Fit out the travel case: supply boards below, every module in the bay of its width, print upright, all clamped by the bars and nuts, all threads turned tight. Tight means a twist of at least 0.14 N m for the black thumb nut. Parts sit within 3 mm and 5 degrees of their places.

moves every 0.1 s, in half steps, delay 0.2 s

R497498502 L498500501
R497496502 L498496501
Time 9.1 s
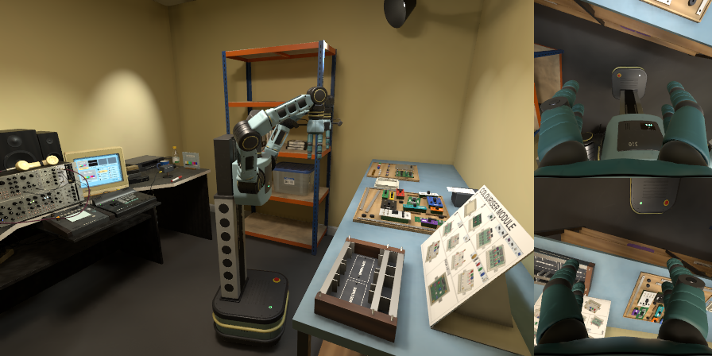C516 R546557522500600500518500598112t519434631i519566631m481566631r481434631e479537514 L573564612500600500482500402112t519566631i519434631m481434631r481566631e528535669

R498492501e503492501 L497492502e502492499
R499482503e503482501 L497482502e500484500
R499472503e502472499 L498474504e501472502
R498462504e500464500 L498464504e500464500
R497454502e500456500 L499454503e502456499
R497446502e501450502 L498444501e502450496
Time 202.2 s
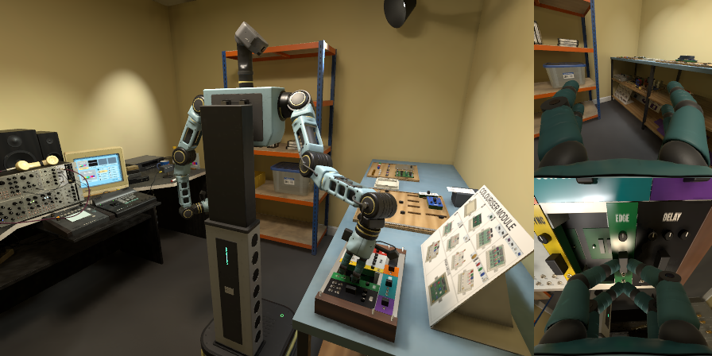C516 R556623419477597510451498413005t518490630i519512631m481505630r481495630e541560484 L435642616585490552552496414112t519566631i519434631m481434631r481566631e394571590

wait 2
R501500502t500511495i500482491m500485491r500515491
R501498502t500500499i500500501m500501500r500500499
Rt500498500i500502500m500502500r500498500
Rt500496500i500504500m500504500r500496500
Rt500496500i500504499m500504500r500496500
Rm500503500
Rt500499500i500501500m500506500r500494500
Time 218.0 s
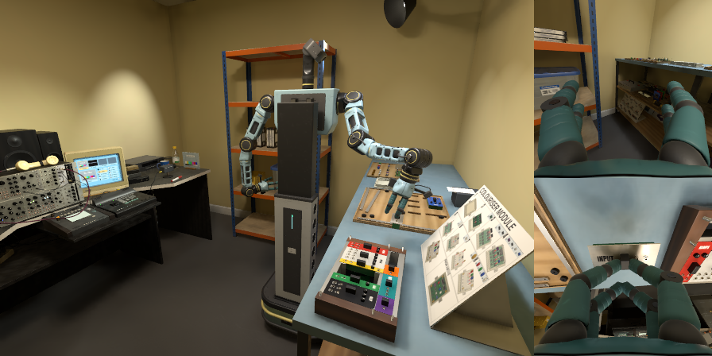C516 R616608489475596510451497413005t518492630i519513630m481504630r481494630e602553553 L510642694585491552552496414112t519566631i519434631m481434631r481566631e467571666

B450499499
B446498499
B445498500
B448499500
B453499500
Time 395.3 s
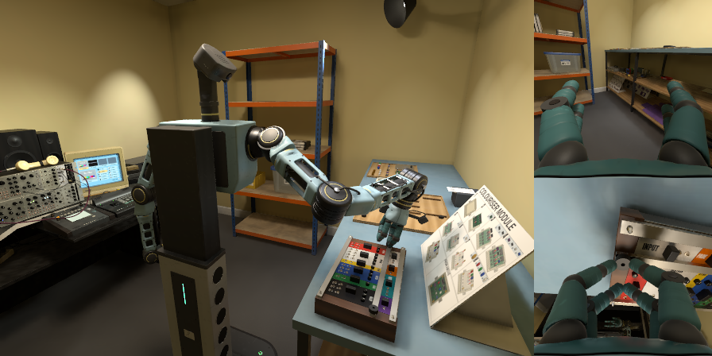C516 R599621463479597515441500420015t518485630i519516631m481507628r481494628e540575426 L408670558585490552552496414112t519566631i519434631m481434631r481566631e366600533

R501498504500518500500
R501500502t501508497i499486494
Ri499486494
Ri499486494
R500498500500494500500t500504499i499492498m500498499r500502499
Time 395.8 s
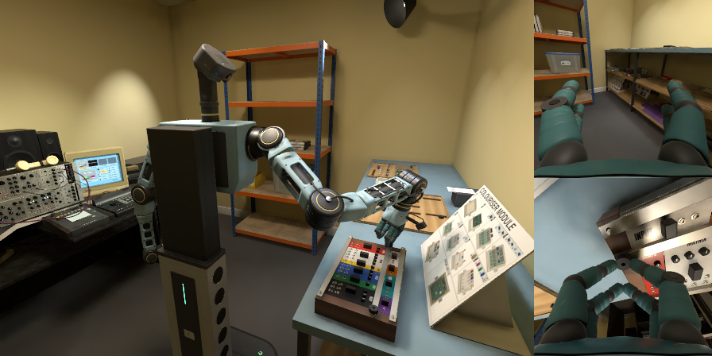C516 R600621463483597520423500436015t518485630i519516631m481507628r481494628e538577427 L408670558585490552552496414112t519566631i519434631m481434631r481566631e365600533

R500496500500488500500t499500500i500500501m500499500r500499500
R497494497500460500500t500498500i500502500m500502500r500498500
R494490493500422500500t500496500i500503499m500504500r500496500
R492486488500386500500i500502499
R492486486500368500500t500499500r500498500e536450494
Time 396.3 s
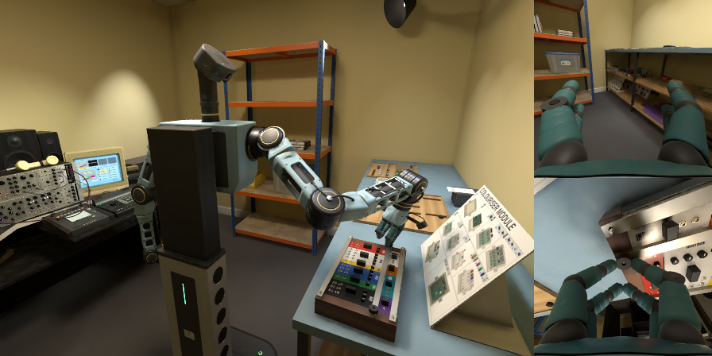C516 R599620463481597518433500426019t518484631i519519632m481508628r481492628e540575427 L408670558585490552552496414112t519566631i519434631m481434631r481566631e366600533

R496488485500362500500m500505501r500495501e531450493
R498492484500360500500t500499500m500507502r500493502e525452493
R502496485500360500500i500499500m500507503r500493503e519460495
R505498486500360500500r500494502e512464492
R509498487500362500500m500504501e502482493
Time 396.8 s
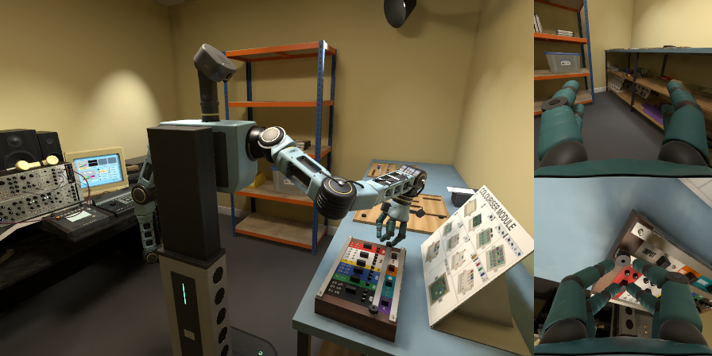C516 R599618459476597492533500405023t518481631i519520631m481516629r481485629e546566425 L408670558585490552552496414112t519566631i519434631m481434631r481566631e366600532

R511498489500362500500m500502501e493492489
R512498492500362500500e485506490
R513498496500360500500e476516488
R515498500500360500500e466528489
R515498502500360500500e458538491
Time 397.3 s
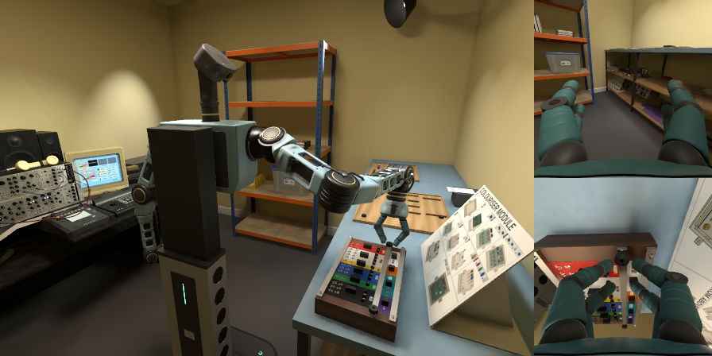C516 R601618456492597476595500469023t518480631i519519631m481519631r481481631e544564423 L408670559585490552552496414112t519566631i519434631m481434631r481566631e366600533

R514500505500360500500e452542490
R513500509500360500500e450544493
R511500511500360500500e449544495
R510498514499362498500e451538497
R506500515499362498500e452536501
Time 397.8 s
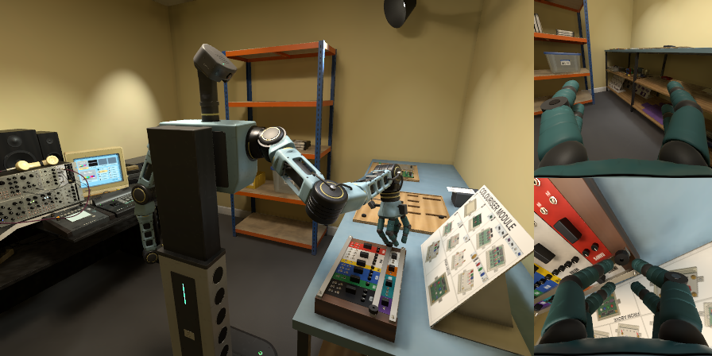C516 R605618458518597483568500573023t518480631i519519631m481519631r481481631e535572421 L408670558585490552552496414112t519566631i519434631m481434631r481566631e365600533

R502498516499360498500e461526500
R498500517499360498500e470524504
R496500516499360498500e484510500
R494500514499360498500e494504500
R489498513500360500500e505500503
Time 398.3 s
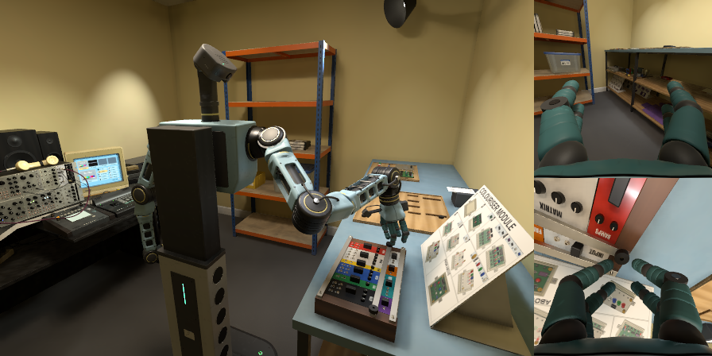C516 R606618461524597508473499596023t518480631i519519631m481519631r481481631e527578421 L408670558585490552552496414112t519566631i519434631m481434631r481566631e366600533

R487502512500360500500e516490500
R486506510500360500500
R486510508499360498500
R483510505502360499500
R484508502502386499500
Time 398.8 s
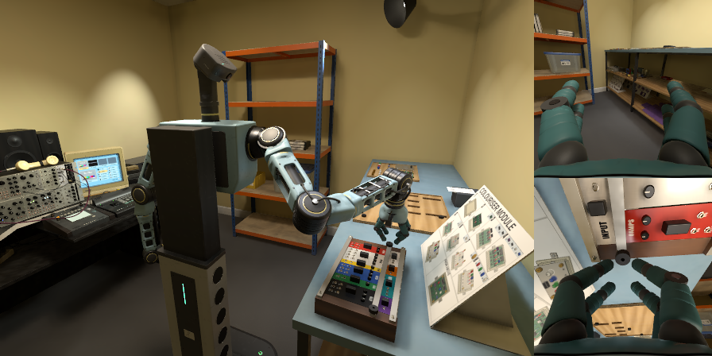C516 R604619464508597524407499536023t518480631i519519631m481519631r481481631e530575421 L408670558585490552552496414112t519566631i519434631m481434631r481566631e366600533

R490506501502428499500
hold
hold
R498498501
hold
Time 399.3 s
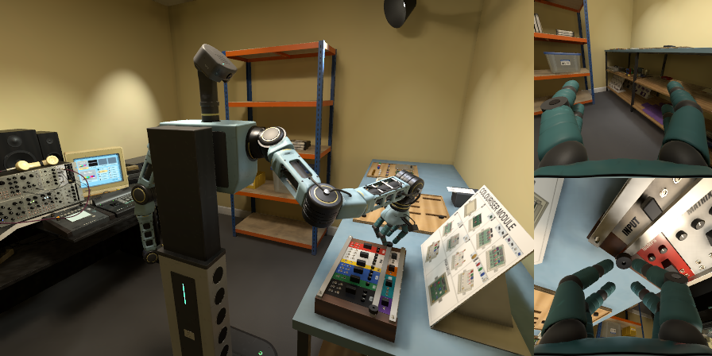C516 R601621464493596526403500474023t518480631i519519631m481519631r481481631e535572421 L408670558585490552552496414112t519566631i519434631m481434631r481566631e366600533

Rt500504500i500495500m500495500r500504500
R500500500500506500500
R500502500500514500500i500499500
R502502501500522500500t501500500i500497499m500498499r500501500
R504502501498534501500t500503499i500492497m500494497r500505498
R508502500498570501500t500507497i500486495m500489495r500510496
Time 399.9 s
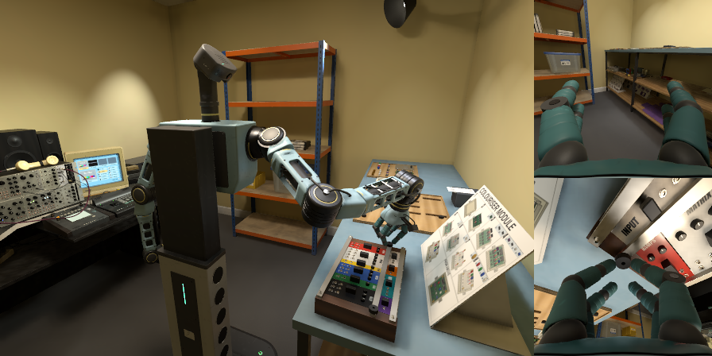C516 R601621464495596526402500480018t518483631i519518631m481514631r481485631e534572421 L408670558585490552552496414112t519566631i519434631m481434631r481566631e366600533

R512502499500608500500t500508497i500485495m500489496r500511496
R516500498499634498500t500508497i500485495m500491497r500509497
R515500494499644498500
R514500490500648500500
R511500489500648500500
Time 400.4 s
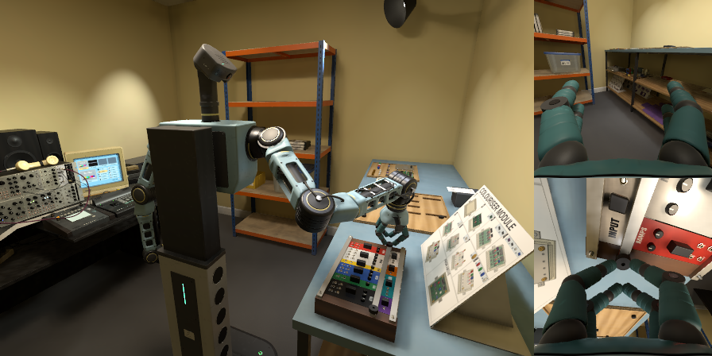C516 R604621464511597523410500543015t518484630i519516631m481506627r481493628e528578422 L408670558585490552552496414112t519566631i519434631m481434631r481566631e365600533

R508500485500648500500
R506500484500648500500
R500500484500650500500e510542545
R498500484499650498500e519544553
R494500485499648498500
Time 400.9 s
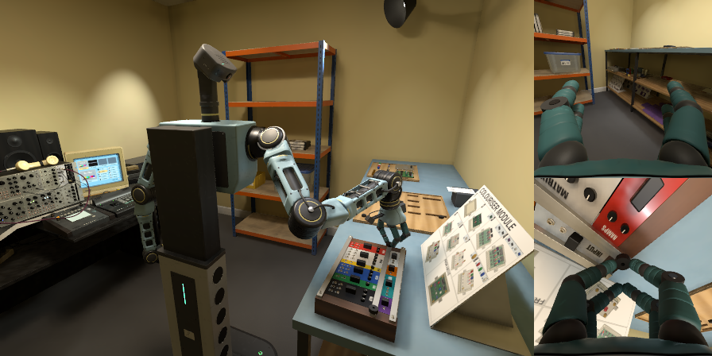C516 R606621460525597501496500600015t518484630i519515631m481505628r481493628e526586427 L408670558585490552552496414112t519566631i519434631m481434631r481566631e366600533

R491500488500648500500
R487500489500648500500
R484500494498650501500e545490521
R482500497498648501500e555444474
R481498499498648501500e560416448
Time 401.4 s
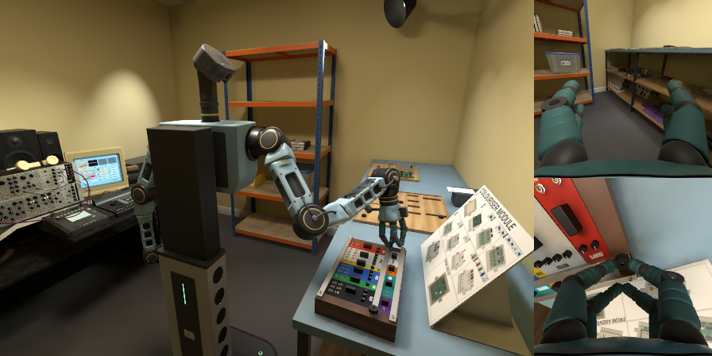C516 R604621456513597479587499550015t518484630i519515631m481505628r481493628e532593439 L408670558585490552552496414112t519566631i519434631m481434631r481566631e365600533

R482498503501648502500e554422456
R483498507501650502500e543438474
R484498511500650500500e529458486
R485498514500650500500e519466486
R490500517500648500500e513460478
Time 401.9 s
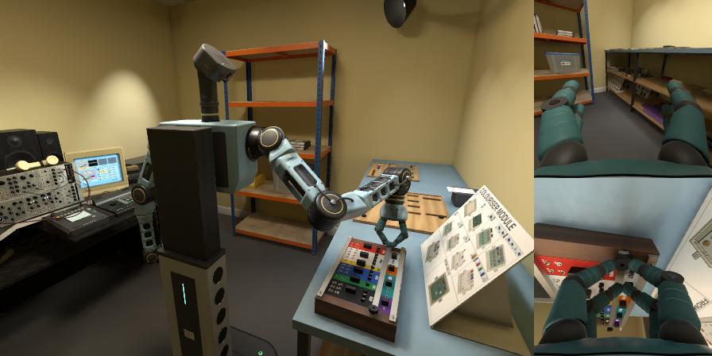C516 R600621457483597480577500437015t518484630i519515631m481505628r481493628e543578431 L408670558585490552552496414112t519566631i519434631m481434631r481566631e366600532

R493498519500648500500e504456470
R497498519500648500500e494468471
R501498520500650500500e481498483
R505498519500650500500e467526494
R507500517500640500500e461542502
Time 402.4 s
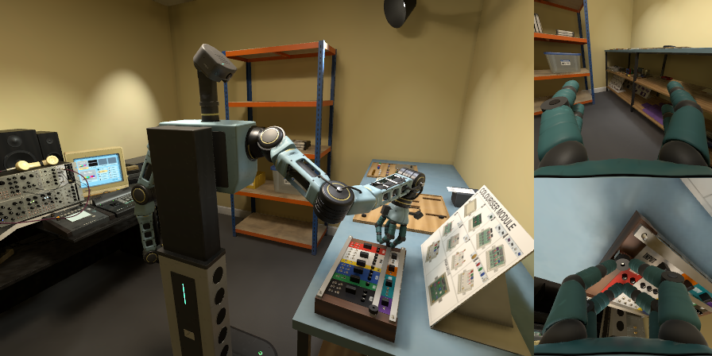C516 R598621460474597503490500400015t518485630i519515631m481505628r481493628e543572426 L408670558585490552552496414112t519566631i519434631m481434631r481566631e365600533

R506500513500600500500e470534504
hold
R501500504500518500500
hold
hold
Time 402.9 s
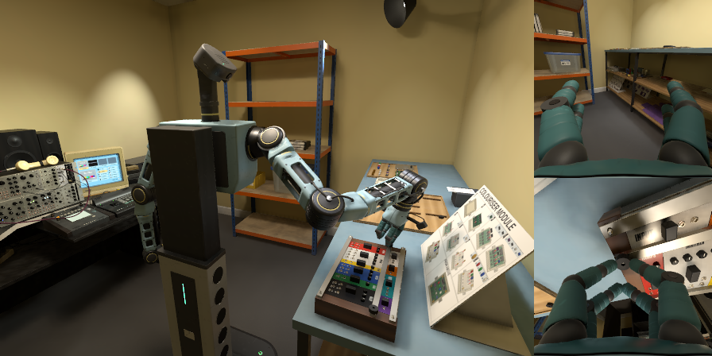C516 R600621463483597520423500436014t518485630i519516631m481505628r481493628e538577427 L408670558585490552552496414112t519566631i519434631m481434631r481566631e366600532

hold
R499498502500490500500t500504499i500493497m500498499r500502499
R498496501500476500500t500501500i500501500m500501500r500501500
R495492495500436500500t500498500i500502500m500502500r500498500
R491488490500394500500t500496500i500502500m500503500r500497500
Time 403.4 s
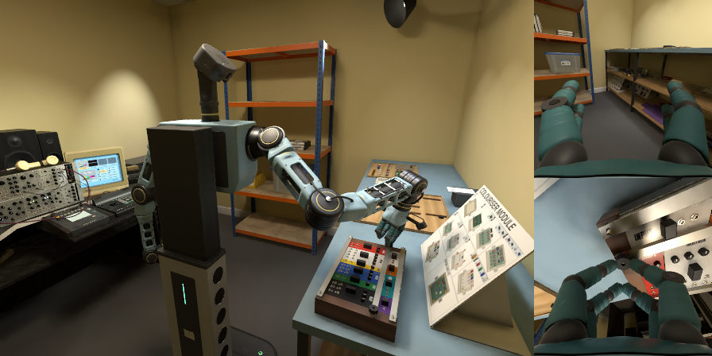C516 R600621463482596519428500431017t518485630i519518631m481506628r481492628e538577427 L408670558585490552552496414112t519566631i519434631m481434631r481566631e366600532

R492486486500364500500t500497500r500497500
R494486485500352500500t500499500e538446494
R500490484500352500500i500501500m500507502r500494502e531446492
R502494483500350500500t500499500m500509502r500493502e523452492
R506496484500350500500t500499501m500509503r500493503e514458490
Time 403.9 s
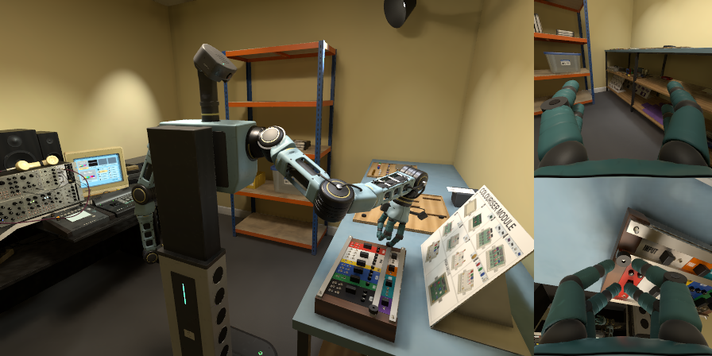C516 R598619460474597498508500400021t518482630i519519631m481510628r481489628e545568426 L408670559585490552552496414112t519566631i519434631m481434631r481566631e366600532

R508498485500350500500r500495502e504476491
R511498489500350500500m500504501e492498492
R512498492500352500500r500498500e480510489
R515498496500352500500e472522489
R516500500500352500500e463528487
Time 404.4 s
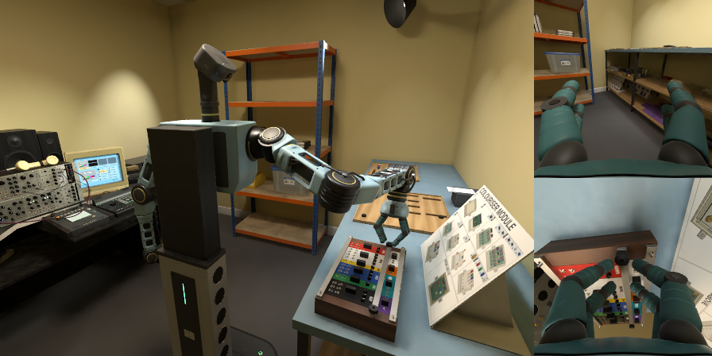C516 R601618456490597477593500462023t518481631i519520631m481519631r481482631e545564424 L408670559585490552552496414112t519566631i519434631m481434631r481566631e366600533

R516498504500350500500e455536487
R514498506500350500500e449538489
R513498511500350500500e446542492
R512500513499350498500e444548499
R509500516499350498500e448542500
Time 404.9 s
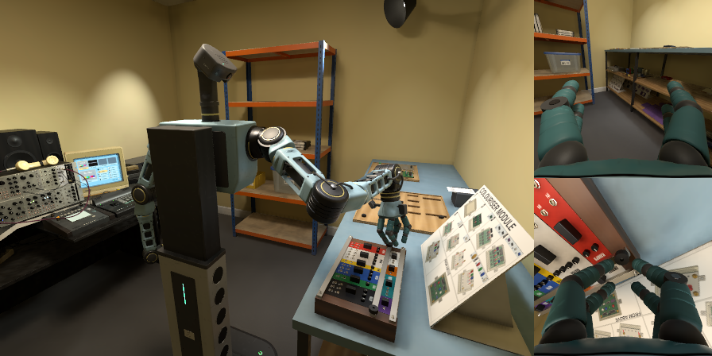C516 R605618457518597483568500573023t518481631i519520632m481520631r481481631e536571421 L408670558585490552552496414112t519566631i519434631m481434631r481566631e366600532

R505500517499350498500e455536502
R500500516499350498500e465526501
R497500518500350500500e480516501
R492504517500350500500e490508501
R490508515499350498500e503504503
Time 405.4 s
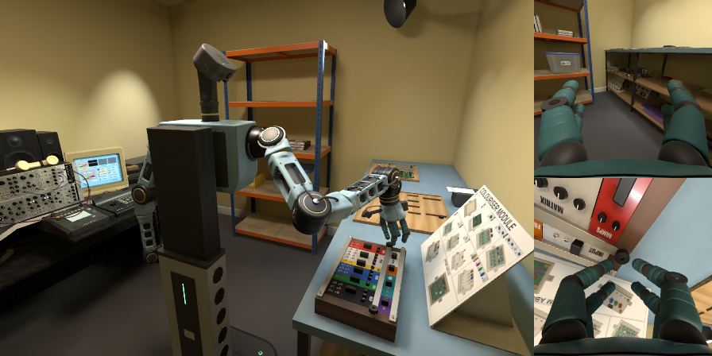C516 R606618462523597509465499594023t518481631i519520631m481520631r481481631e527578421 L408670558585490552552496414112t519566631i519434631m481434631r481566631e366600532

R487512514501350498500e513492501
R487512512502358499500
R489506507502400499500
R492504502500448500500
R496500501499482498500
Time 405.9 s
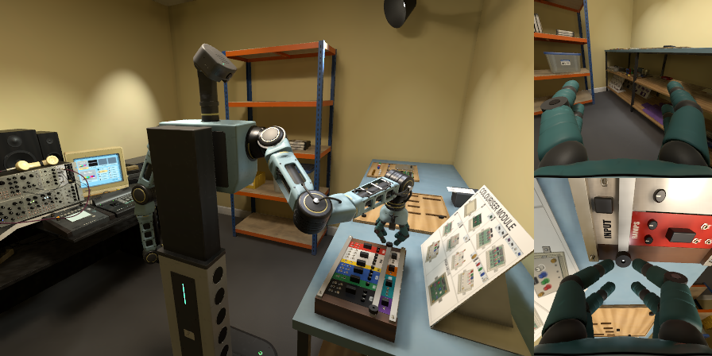C516 R604620464507597525404499529023t518481631i519520631m481520631r481481631e530576421 L408670558585490552552496414112t519566631i519434631m481434631r481566631e366600532

hold
hold
hold
R500502500500506500500t500505500i500494499m500496500r500505500
R500502500500514500500
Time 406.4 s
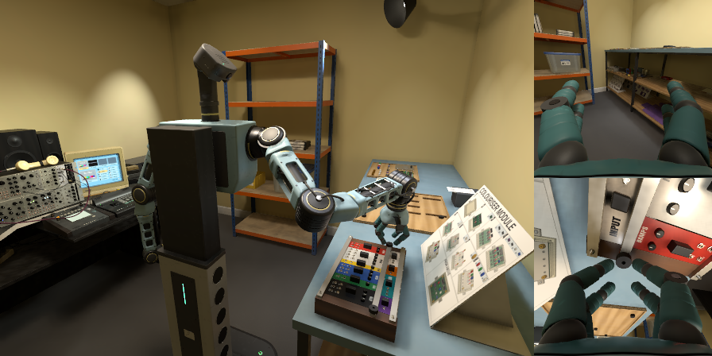C516 R603621464506597526402500521023t518481631i519520631m481520631r481481631e530575421 L408670558585490552552496414112t519566631i519434631m481434631r481566631e366600532

R500502500500522500500i500495500m500496500
R502500501500534500500t500501499i500497499m500499499r500501499
R508500498500564500500t500505498i500492497m500494498r500506498
R511500495500598500500t500508497i500487495m500490496r500510496
R510500491500620500500t500509497i500486495m500489496r500511496
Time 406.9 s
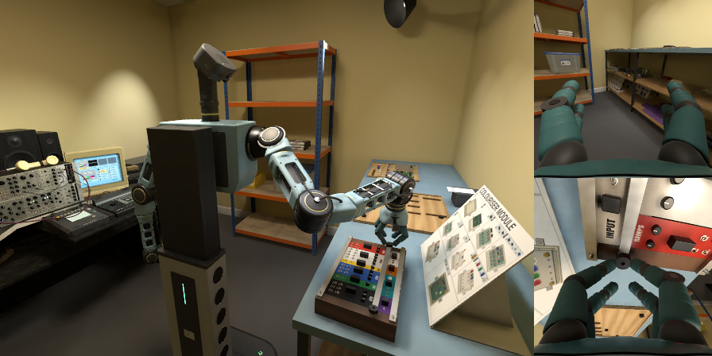C516 R604621464512597523412500547016t518485631i519516631m481514630r481487630e528577421 L408670558585490552552496414112t519566631i519434631m481434631r481566631e366600532

R509500489500628500500t500509497i500485495m500491497r500509497
R507500488500632500500r500505498
R505500486500632500500
R500500485500632500500
R498500486500632500500
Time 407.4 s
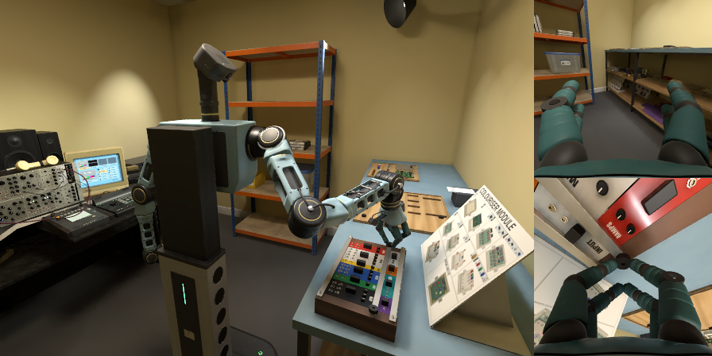C516 R606621461525597506477500597014t518485631i519515631m481507628r481494628e525583425 L408670558585490552552496414112t519566631i519434631m481434631r481566631e366600532

R496500487500632500500
R492500488500634500500
R491500490498634501500t501509497i500487495m500498499r500503499
R487500491498634501500
R486500495498632501500i500488495r500502499e540502531
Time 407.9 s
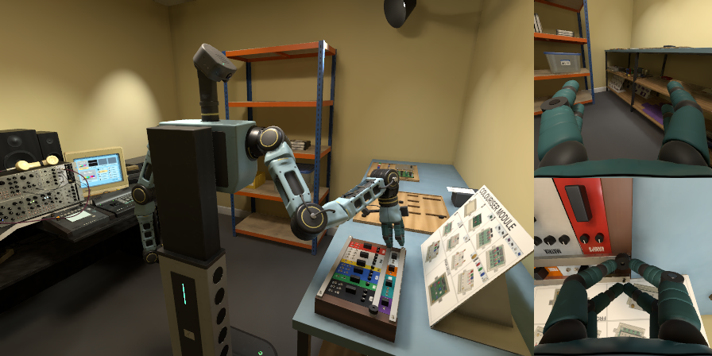C516 R605621457519597483568499573014t518485631i519515631m481507628r481494628e529591435 L408670558585490552552496414112t519566631i519434631m481434631r481566631e366600532

R485500498500624500500t500508497m500498499e544466488
R489498499498588501500i500489496r500501499e537456469
R494498500500548500500i500490496m500499499e523470477
Rt501509497i500489496m500498499r500502499
Rt501510496i500488495m500497498r500504498
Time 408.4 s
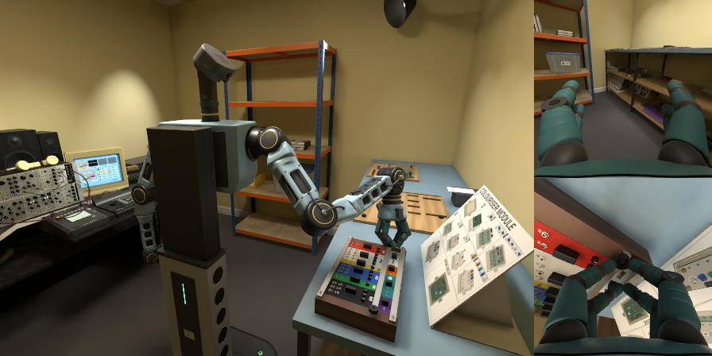C516 R602621456501597474600500505015t518484631i519515631m481507628r481493628e537587435 L408670558585490552552496414112t519566631i519434631m481434631r481566631e366600532

Ri500487495
Rm500496499
Rt500505499i500493498m500498500r500502500
R501502502t500499500i500500499m500500501r500499500e503492495
R501502502500498500500t500498500i500502500m500502500r500498500e503488489
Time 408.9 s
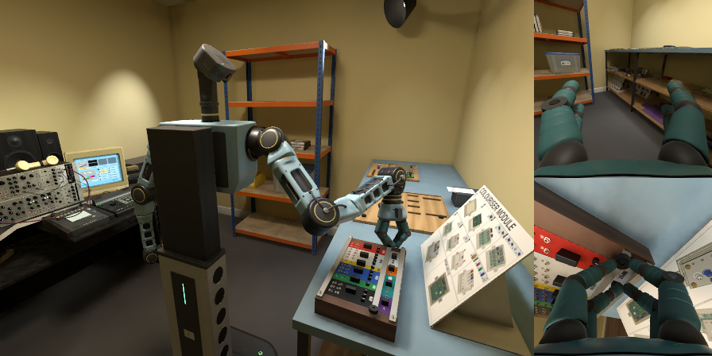C516 R602621456501597474600500504015t518484631i519515631m481507628r481494628e537587435 L408670558585490552552496414112t519566631i519434631m481434631r481566631e365600533

R501502502500492500500t500496500i500504500m500504500r500496500e504484484
R502502501500482500500e501476475
R504500501500466500500i500502500e502460462
R502500501500462500500t500500499m500504501r500496501e502456462
Rt500501500m500506502r500494502
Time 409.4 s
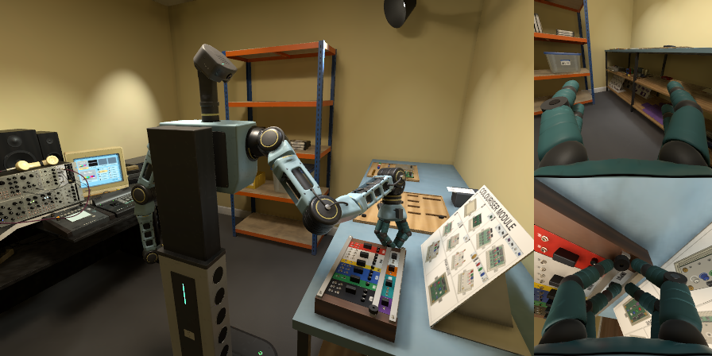C516 R603622456503597474599500513023t518480631i519519631m481511628r481490628e537582431 L408670559585490552552496414112t519566631i519434631m481434631r481566631e366600533

Rm500507502r500493502
Rm500506502r500494502
hold
Rr500497501
hold
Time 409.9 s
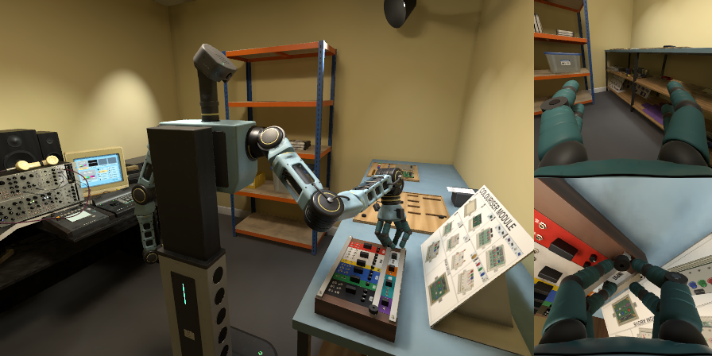C516 R603622456506597475597500524022t518481631i519519631m481519631r481482631e537579428 L408670559585490552552496414112t519566631i519434631m481434631r481566631e366600532

R498498499i500501500
hold
R498498499
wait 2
Rt500506499i500495500m500496500r500504500
hold
Rt500505500r500504500
Rt500499500i500499500m500496500r500504500
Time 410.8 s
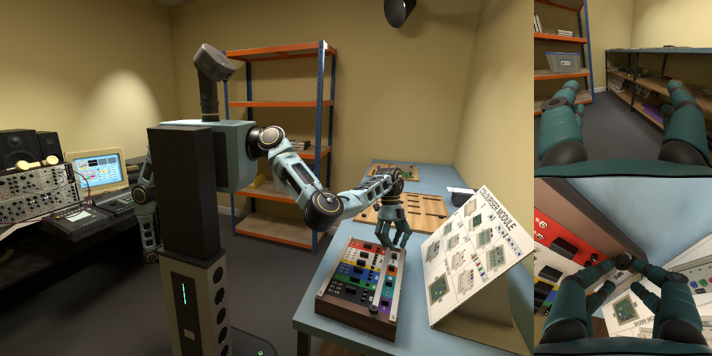C516 R603621456506597475597500524019t518483631i519518631m481517631r481482631e537579427 L408670559585490552552496414112t519566631i519434631m481434631r481566631e366600532

Ri500500499m500496501r500504501
R500500500t500505498i500494498m500496499r500504499
Rt500514495i500481493m500485493r500515493
Rt500521490i500471485m500475485r500525485
R498498501500504500500t500523489i500468482m500475484r500526484
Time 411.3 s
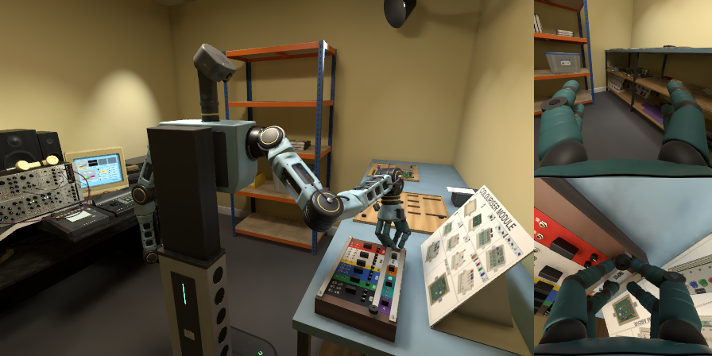C516 R603621456506597475597500524016t518484631i519516631m481512631r481488631e537579427 L408670559585490552552496414112t519566631i519434631m481434631r481566631e366600532

R498498501500510500500r500521486e506496500
R498498501500522500500m500479487r500521487e510488497
R496498499500534500500e515482496
R494498500500542500500e517478495
R494498500501546502500e517478495
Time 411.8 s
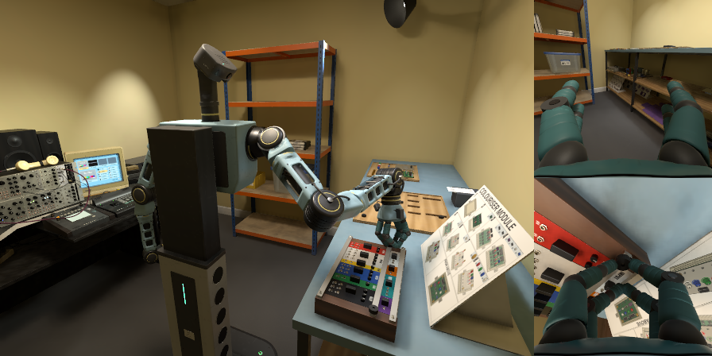C516 R603622456504597474599500514013t518486630i519515631m481505627r481495627e538577427 L408670558585490552552496414112t519566631i519434631m481434631r481566631e366600532

R494498500501546502500e518478497
R494498502500548500500
R494498502500548500500e511490501
R494498502500548500500e513488501
R494498502500548500500
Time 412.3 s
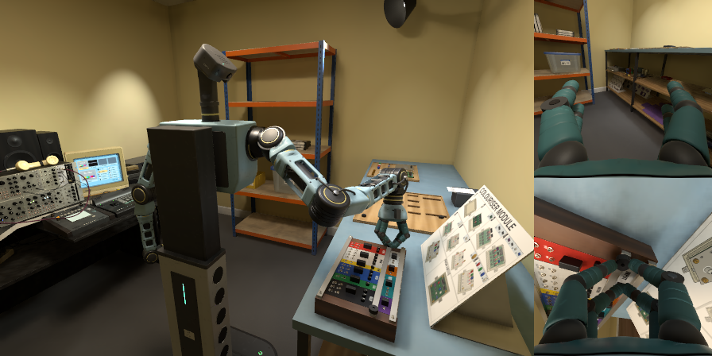C516 R601622456494597475598500480013t518486630i519515631m481505627r481495627e541574427 L408670559585490552552496414112t519566631i519434631m481434631r481566631e366600532

R494498502500548500500e508490500
R495498504500548500500e508488500
R495498504500546500500
R495498504500538500500e506494500
R496498501500524500500
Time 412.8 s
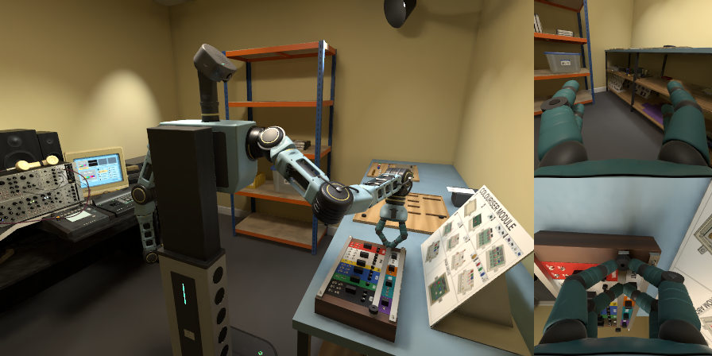C516 R600622456486597478585501448013t517485630i519514630m481505627r481495627e544572427 L408670559585490552552496414112t519566631i519434631m481434631r481566631e366600532

hold
R498498501
hold
hold
R498498501500510500500
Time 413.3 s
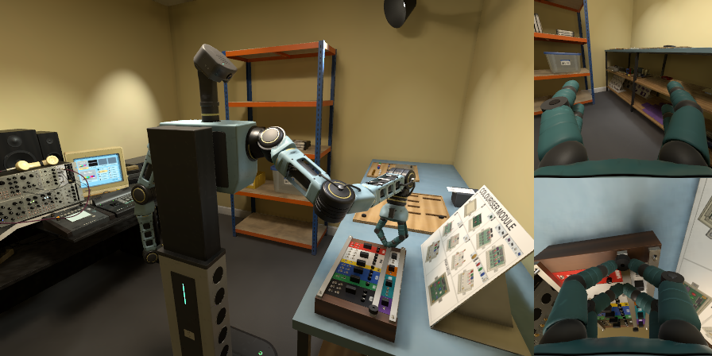C516 R600622457484597480580501440013t517485630i519514630m481505627r481495627e544571427 L408670559585490552552496414112t519566631i519434631m481434631r481566631e365600533

R496498501500518500500e502494499
R497498503500528500500t502522490i499468482e505488496
R497498503500534500500i499468482
R497498503500538500500i499468482
R495498504500538500500i499469482
R495498505500538500500i499469482e500498500
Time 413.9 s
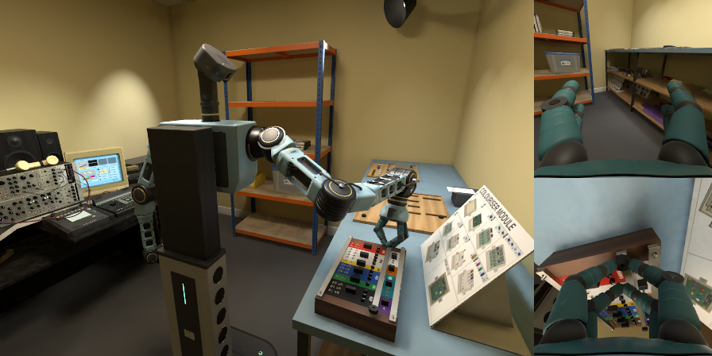C516 R599622457481597482569501428013t518485631i519514630m481505627r481495627e545571427 L408670558585490552552496414112t519566631i519434631m481434631r481566631e365600533

R497498505500536500500i499469482e503488495
R497498503500528500500t501522489i499469482
Ri498469482
Ri498469482
Ri498469482
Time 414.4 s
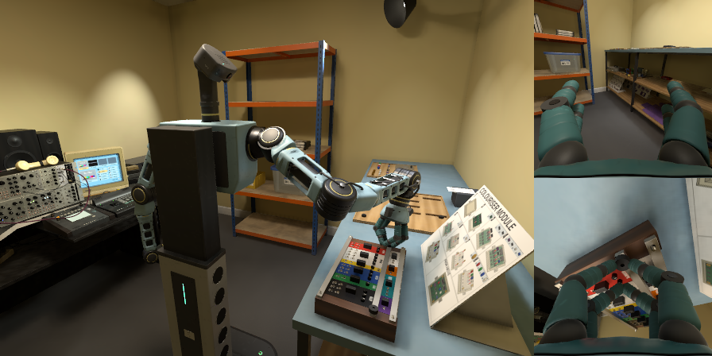C516 R599621458477596488550501413013t517485631i519514630m481505627r481495627e545570427 L408670558585490552552496414112t519566631i519434631m481434631r481566631e365600533

Ri498469482
Ri498469482
Rt501512495i499483492m500489494r500511494
Rt500501500i500501500m500499500r500499500
Rt500498500i500502500m500502500r500498500
Rt500496500i500503500m500504500r500497500
hold
Rm500502500
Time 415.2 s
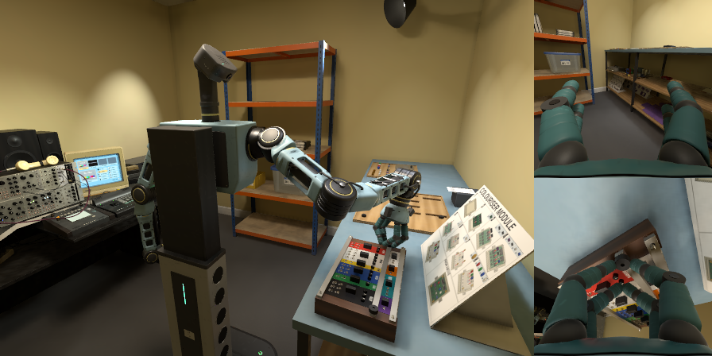C516 R598621458477596488549501413020t517482631i519518631m481508628r481492628e545570427 L408670559585490552552496414112t519566631i519434631m481434631r481566631e365600533

Rt501500500m500503501r500497501
Rm500506502r500494502
Ri500501500m500508503r500492503
Rt501500500r500493502
Rm500505502r500495502
Rm500503501r500497501
